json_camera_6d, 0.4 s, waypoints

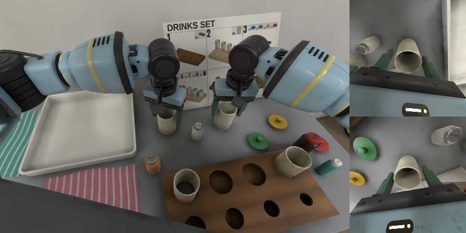R 172 -15 544, -1 63 78, -100 -2 1, 74. L -27 -1 532, 0 61 79, -93 -30 23, 75. Base. Head 12 52. Camera 487, 0 -62 -79
{"right": {"position": [0.172, -0.015, 0.544], "rotation": [-0.027, 0.780, -0.625, -1.000, -0.024, 0.012], "gripper": 0.074}, "left": {"position": [-0.027, -0.001, 0.532], "rotation": [-0.375, 0.733, -0.567, -0.927, -0.295, 0.231], "gripper": 0.075}, "base": [0.000, 0.000, 0.000], "head": [0.210, 0.906]}

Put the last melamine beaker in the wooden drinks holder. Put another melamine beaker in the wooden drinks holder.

{"right": {"position": [0.172, -0.013, 0.546], "rotation": [-0.027, 0.781, -0.624, -1.000, -0.024, 0.013], "gripper": 0.070}, "left": {"position": [-0.027, 0.001, 0.535], "rotation": [-0.376, 0.733, -0.566, -0.927, -0.296, 0.232], "gripper": 0.071}, "base": [0.000, 0.000, 0.000], "head": [0.212, 0.906]}
